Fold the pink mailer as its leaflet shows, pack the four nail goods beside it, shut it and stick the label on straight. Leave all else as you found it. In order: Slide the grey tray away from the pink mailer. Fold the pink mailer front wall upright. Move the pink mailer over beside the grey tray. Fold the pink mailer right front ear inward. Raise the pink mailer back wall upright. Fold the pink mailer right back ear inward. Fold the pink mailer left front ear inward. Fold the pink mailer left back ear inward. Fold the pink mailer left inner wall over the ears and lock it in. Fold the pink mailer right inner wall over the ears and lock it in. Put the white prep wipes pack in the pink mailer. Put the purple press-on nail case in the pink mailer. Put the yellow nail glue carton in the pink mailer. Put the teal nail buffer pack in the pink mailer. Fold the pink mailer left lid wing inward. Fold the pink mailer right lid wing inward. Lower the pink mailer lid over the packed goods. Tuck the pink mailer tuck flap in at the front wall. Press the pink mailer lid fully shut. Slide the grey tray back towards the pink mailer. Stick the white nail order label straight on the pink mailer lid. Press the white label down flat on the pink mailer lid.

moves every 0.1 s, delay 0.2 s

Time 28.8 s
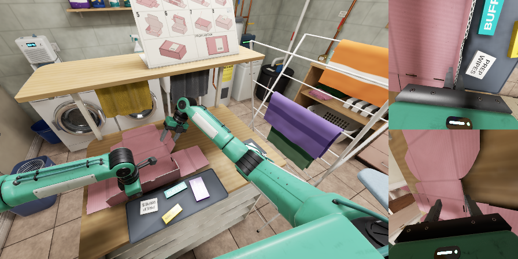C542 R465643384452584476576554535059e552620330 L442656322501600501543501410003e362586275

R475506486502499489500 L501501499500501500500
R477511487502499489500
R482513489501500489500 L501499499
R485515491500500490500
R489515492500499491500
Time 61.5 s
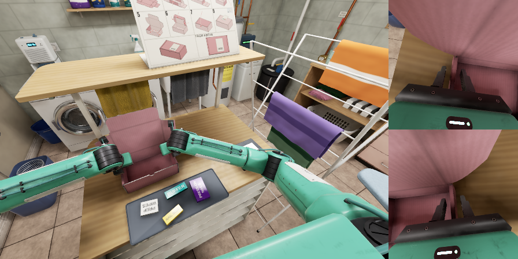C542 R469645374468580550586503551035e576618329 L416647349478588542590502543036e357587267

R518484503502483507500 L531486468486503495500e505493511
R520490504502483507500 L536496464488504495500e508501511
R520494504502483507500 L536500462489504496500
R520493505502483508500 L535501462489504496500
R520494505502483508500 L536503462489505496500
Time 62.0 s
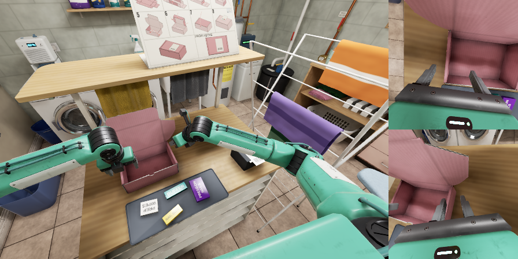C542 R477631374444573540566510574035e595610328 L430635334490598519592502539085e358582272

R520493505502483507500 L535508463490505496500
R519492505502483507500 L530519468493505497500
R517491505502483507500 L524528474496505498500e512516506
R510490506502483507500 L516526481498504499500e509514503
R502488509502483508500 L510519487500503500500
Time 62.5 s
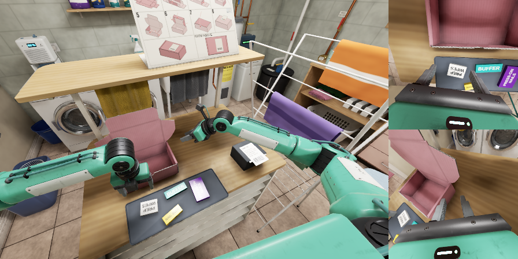C542 R488627377425562521537514592035e611603323 L448640315498600502595502530085e365589277

R496487511503483508500 L504511494500502500500
R493486511503483507500
R492485512502483507500
R492485512502483507500
R493486512503483507500 L500499498
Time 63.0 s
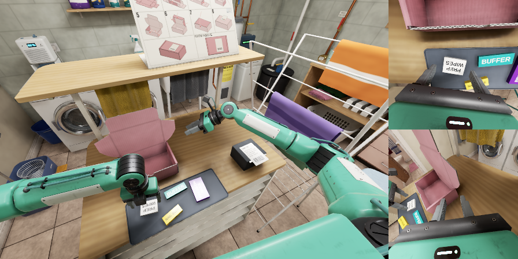C542 R490622382414551500508513599035e607605325 L454649310498600500597502525085e367594278

R494485512503483507500
R494486511502483507500
R494485512502484507500
R495489509502487505500
R497492506502492503500
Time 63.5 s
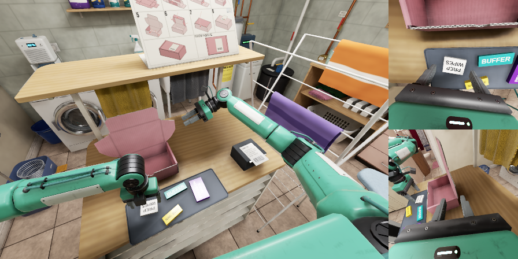C542 R486613390413539470471507595035e590605333 L454649309498600500597502525085e368594278

R499496502501496502500
hold
R500499499
hold
hold
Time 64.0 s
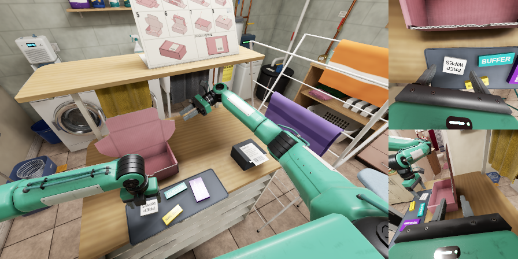C542 R484610393416534458457503590035e580603338 L454649309498600500597502525085e368594278

hold
R499499498 L499500499
L498500499
R499499498
hold
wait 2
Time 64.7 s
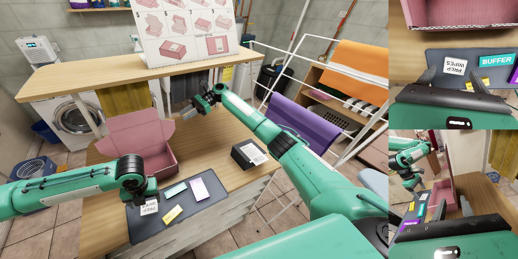C542 R484610393415534459457503590035e580603338 L453649309498600500597502525085e367593278

L502506499500499499500
L504512499
L503516499500500499500
L502516499
L501514499
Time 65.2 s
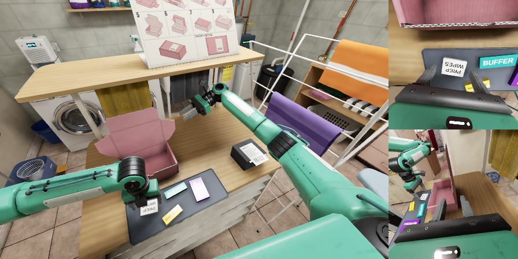C542 R484610393415534459457503590035e580603338 L454653309499600500597501526085e368595277

L500509499
L500504499
hold
hold
L500499499500500499477
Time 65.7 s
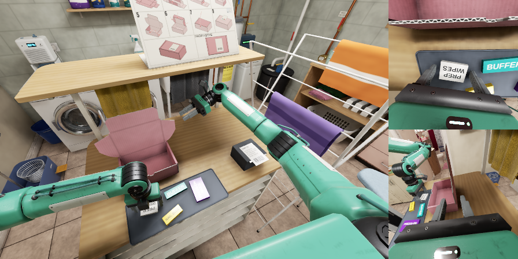C542 R484610393415534459457503590035e580603338 L455658309500600500597500525085e368599276

hold
hold
hold
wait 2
L500487499
L500474500
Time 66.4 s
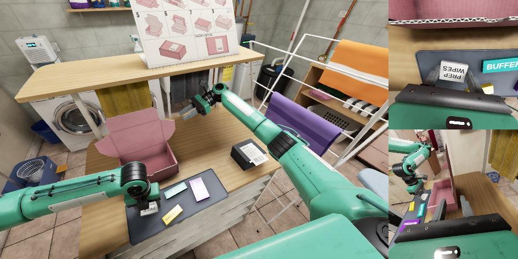C542 R484610393415534459457503590035e580603338 L455658309500600500597500525064e368599276

L499464508501498500500
L500460518500496500500e502478514
L500464528500495500500
L500470535500494501500
L501480541500494500500
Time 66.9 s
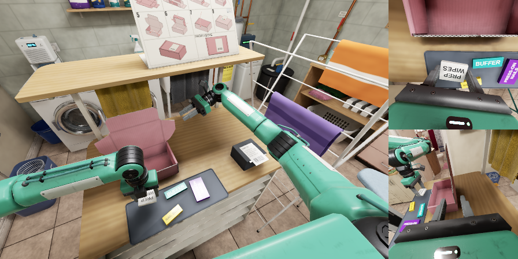C542 R484610393415534459457503590035e580603338 L454642315501600500596499529064e368592279

L501490544500495500500
L500496547500496500500
L500499546501496500500
L500501546501496500500e519495517
L500506544501496500500e521496517
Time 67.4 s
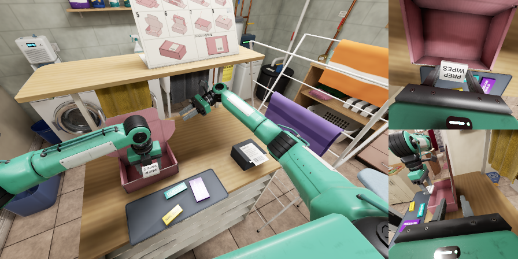C542 R484610393415534459457503590035e580603337 L454635339500600499592500538064e375586289

L500520534501497500500
L500535521501498500500
L500544509
L500544501
L499532498
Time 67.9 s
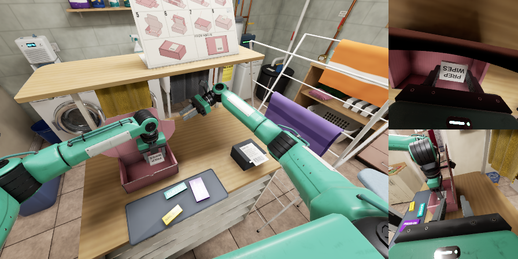C543 R484610393415534459457503590035e580603337 L454646357500600500590500544064e385588295

L499517498
L500506499
L500502499500500500510
hold
hold
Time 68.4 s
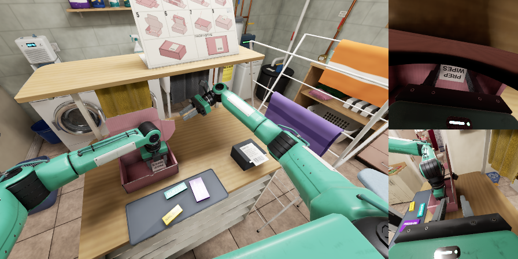C543 R484610393415534459457503590035e580603337 L454658358500600500590500544064e387595294

hold
L500496498
L500485498e498491503
L500472499e497485504
L500460498e497481505
L504453495500500500504
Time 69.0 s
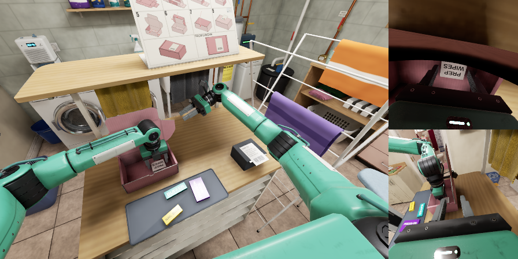C543 R484610393415534459457503590035e580603337 L454654357500600500590500544074e386593294

L516461488
L530473480500501500500
L538486475500502500500
L543495473500502500500
L544500471e524504512
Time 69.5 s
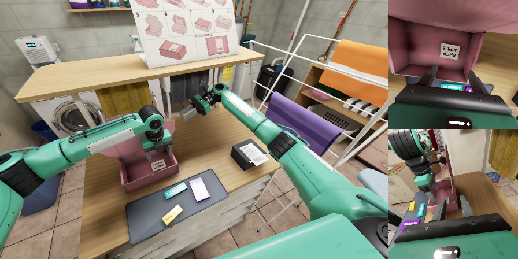C542 R484610393416534459457503590035e581603337 L462636353500600500590500543078e387585297

L543501471500501500500
L542506472500502500500
L542513473500502500500
L538520475500502500500
L535525477500502499500
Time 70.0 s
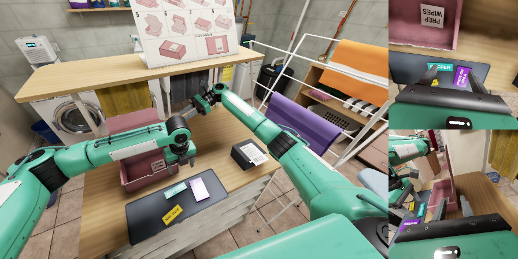C542 R484610393415534459457503590035e580603337 L488637337500600500592500540078e400588303

L527521482500502499500
L517515487
L508507493
L502502497
hold
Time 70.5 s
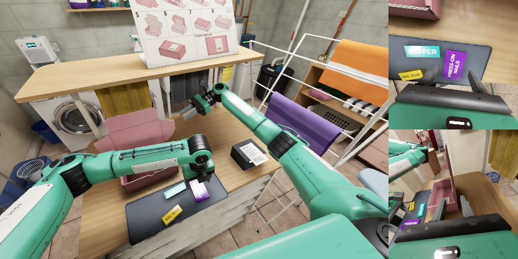C543 R484610393415534459457503590035e580603337 L503648328500600500593500537078e412596305

hold
L500506498
L501513498
L501517498500499500500
L501517498e502506498
L500515498
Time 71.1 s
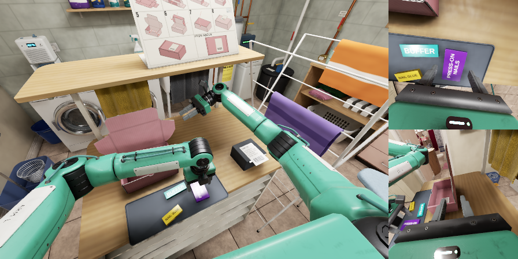C542 R484610393415534459457503590035e580603337 L503650327500600500593500537078e413598304

L500509499
L499504499
hold
hold
L500499499500500500477
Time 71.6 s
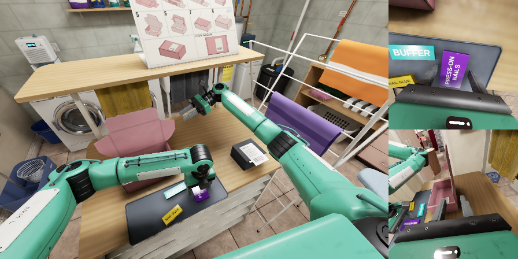C543 R484610393415534459457503590035e580603337 L504658327500600500592500538078e414601303

hold
hold
L499499499
hold
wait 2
L499485499
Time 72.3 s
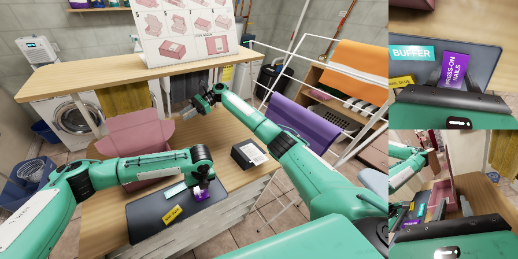C542 R484610393415534459457503590035e580603337 L504658327500600500592500538057e414601303

L496471500
L485462503
L472462506500499500500
L461464510500498500500e467478497
L456472512e464480493
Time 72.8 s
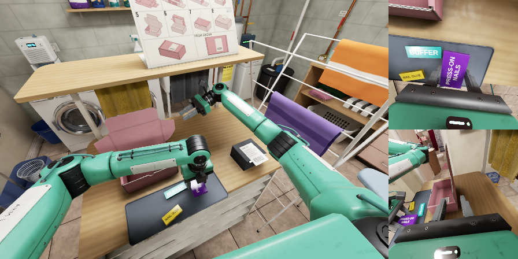C543 R484610393415534459457503590035e580603337 L499645328500600500592500538057e411597305

L452482514500499500500e464486489
L450491514500499500500e464492485
L449496514500498500500e464494482
L449498515e466494481
L448500515500499500500e469494481
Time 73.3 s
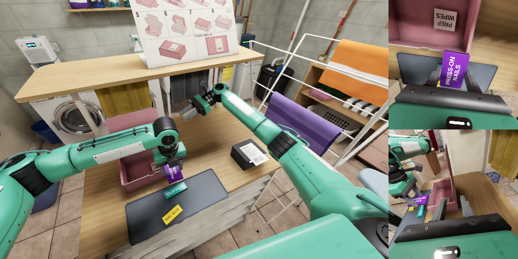C543 R484610393415534459457503590035e580603337 L474635336500600500591499541057e391588299

L448500515
L448499515500499501500
L450502514500499501500
L459516511500499500500
L470532508500499500500
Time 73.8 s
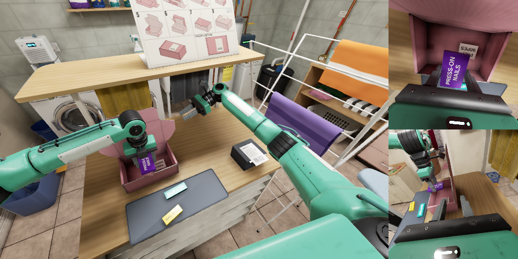C542 R484610393415534459457503590035e581603337 L445635345500600500590500543057e374585288

L483544505e499518492
L495547501e504519496
L500535499e505515498
L501519498e504508500
L501506499
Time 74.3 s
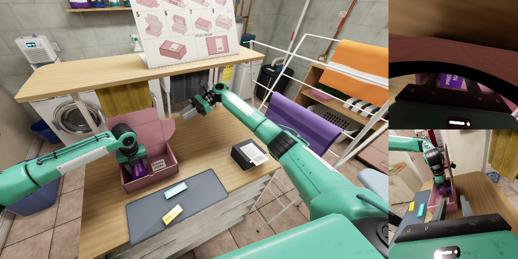C543 R484610393415534459457503590035e581603337 L434655348500600499590500544057e370591281

L501500499501500500510
hold
L500499499
hold
L500497499
L500486499
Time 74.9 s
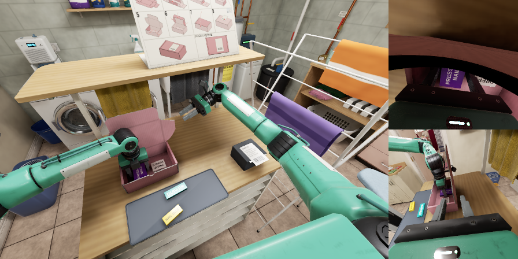C542 R484610393415534459457503590035e580603337 L434658348500600500590500544067e370593281

L500474498
L500462498
L503456496500499500528
L511460487499498500500
L521470477499497500500e501489505
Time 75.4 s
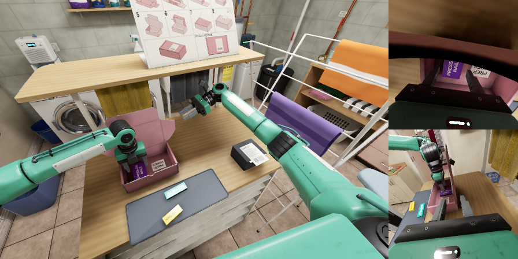C542 R484610393415534459457503590035e581603337 L435645348500600501590500544067e369589282

L528484470500496500500
L532494466500495500500
L533499464500495500500
L534500464500495500500
L533503465499494500500
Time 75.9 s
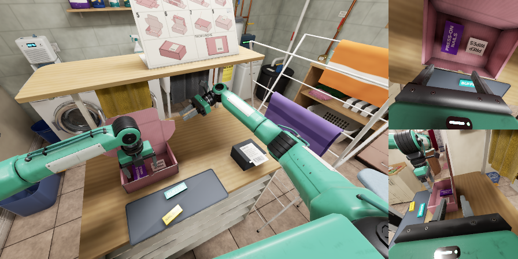C542 R484610393416534459457503590035e580603338 L448635334500600501586500550095e370586284

L533506465499495500500e516511510
L533511465500495500500e516514509
L532516466500495500500e519518508
L531519467500494500500e521521507
L529519470500493499500e521521505
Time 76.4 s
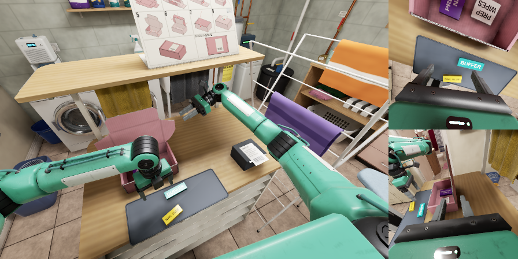C542 R484610393415534459457503590035e580603338 L467639315500600500581500559095e378592288

L522516476500493499500
L514512484500495500500
L507507491500497500500
hold
hold
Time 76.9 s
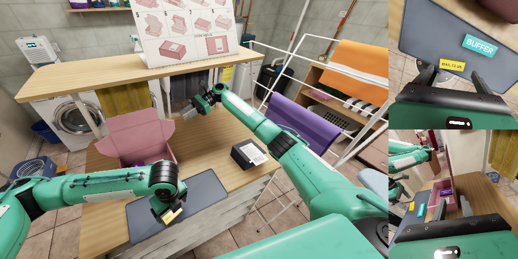C542 R484610393415534459457503590035e580603338 L479647303500600500574500567095e388602291

hold
L500506497
L500513496500499500500
L499517496
L499518498
L499515498
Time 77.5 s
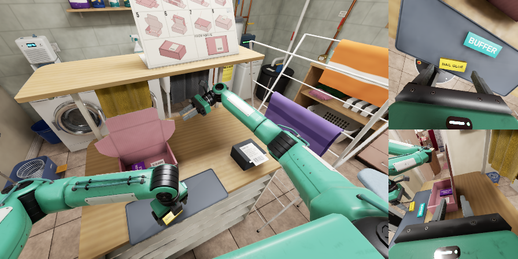C542 R484610393415534459457503590035e580603338 L479651302500600500573500568095e388604290

L499510499
L500505499
L500501499
hold
L500499499500500499477
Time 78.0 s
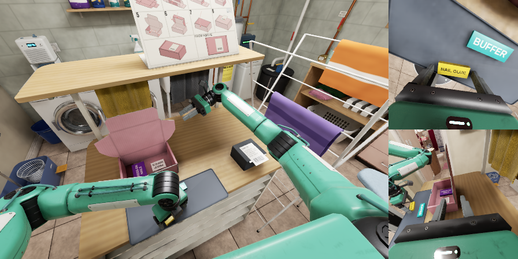C542 R484610393415534459457503590035e580603338 L479658301500600500573500569095e388608288

hold
hold
hold
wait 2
L499486499
L498473501
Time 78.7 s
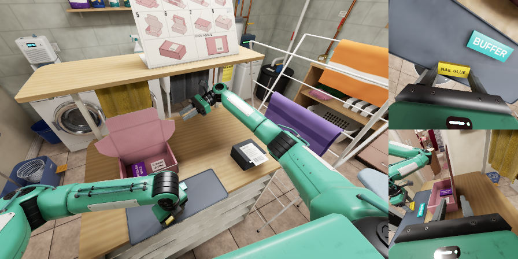C542 R484610393415534459457503590035e580603338 L479658301501600500573500569074e388608288

L494466512500504500500e496476511
L489465524500508501500e492471511
L484470535500508500500
L482476541500507500500
L480481543500507500500
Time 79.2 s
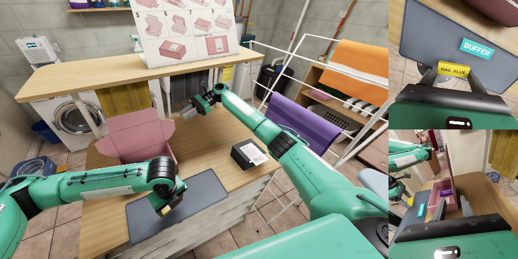C542 R484610393415534459457503590035e580603338 L477645307500600500577500564074e386599292

L480485544500506500500
L480490545501506500500
L479495546501506500500e499487504
L479498546501506500500e501488505
L479501546501506500500e504491506
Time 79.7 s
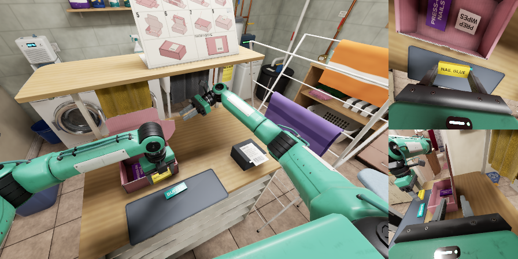C542 R484610393415534459457503590035e580603337 L466635331500600500584500554074e382589293

L482512540500505500500
L486525532500504500500
L492539518
L497545505
L500535498
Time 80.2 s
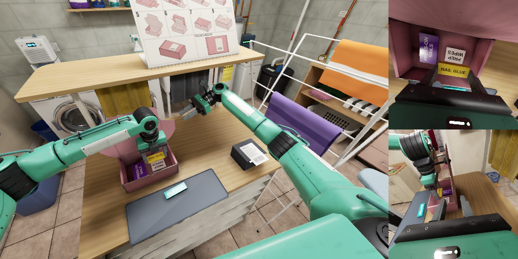C543 R484610393415534459457503590035e580603337 L455640355500600499589500545074e384586295

L501518498
L500506499
L500501498501500500510
hold
hold
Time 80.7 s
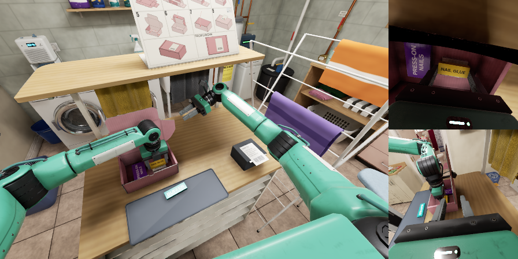C543 R484610393415534459457503590035e581603337 L455655356500600500590500545074e386594294

hold
L499497499
L499486499e499491503
L500472499500501500500
L501460497500502500500
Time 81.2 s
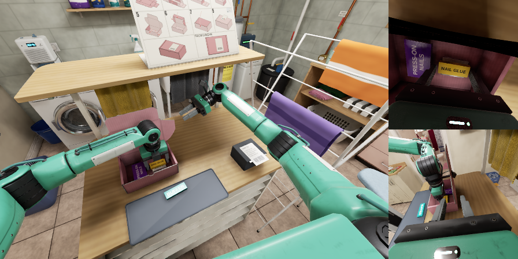C543 R484610393415534459457503590035e580603337 L455654356500600500590500545084e386594294

L503455494500504500468
L507464490500509500500
L511481484500515500500
L513493481500518500500
L513497481500518500500
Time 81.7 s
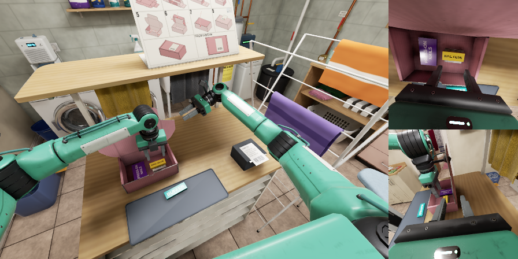C542 R484610393415534459457503590035e580603337 L457636353500600500594500535052e384585296

L513499481499518500500e502497502
L513499482499518500500
L513499482500518500500
L513500481500518500500
L512500481500518500500
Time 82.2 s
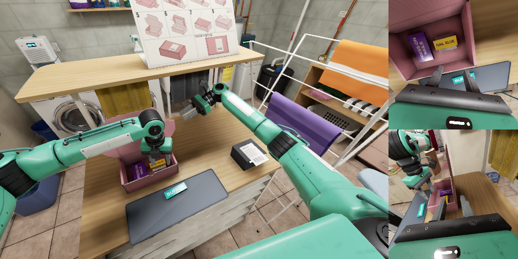C542 R484610393415534459457503590035e580603337 L464635344500600500600500500052e384584296

L512499482500518500500
L512499482500518500500
L512500482500518500500
L510503485500518499500
L509507487500518499500
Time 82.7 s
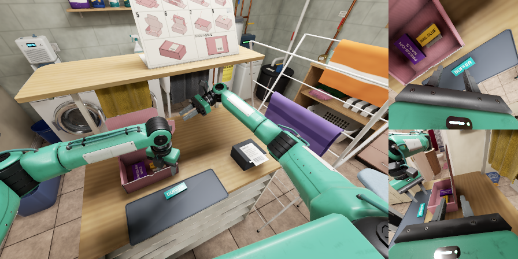C542 R484610393415534459457503590035e580603337 L472635334500600500594500466052e386584297

L506511490500518500500e504501502
L505513492500518500500
L504513493500518500500
L503513493500517500500
L503513493500517500500
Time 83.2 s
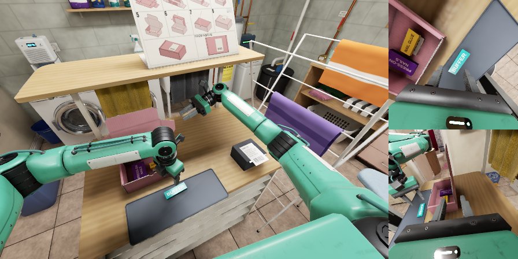C542 R484610393415534459457503590035e580603337 L476641329500600500577500436052e388585298

L504513493500517500500
L503510494500514500500
L502507496500509500500
L501503497500505500500
hold
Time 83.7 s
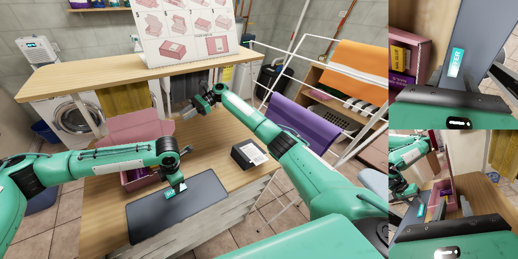C542 R484610393415534459457503590035e580603337 L478647326500600500554500416052e389587298

hold
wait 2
L502505499
L503512499
L502517499
L501518500
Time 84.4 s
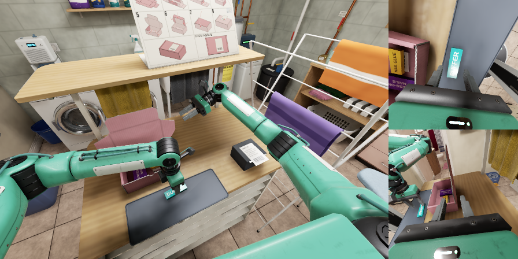C542 R484610393415534459457503590035e580603337 L478649326500600500552500415052e390588299

L500515499
L500509499
L499504499
hold
hold
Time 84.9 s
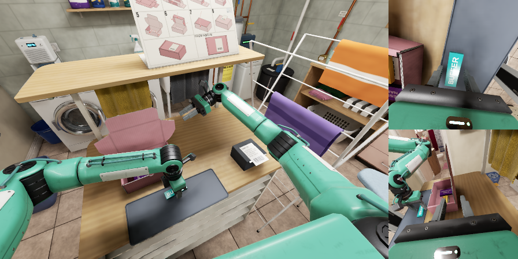C542 R484610393415534459457503590035e580603337 L479657326500600500552500415052e392593298

L500500499500500500477
hold
hold
hold
hold
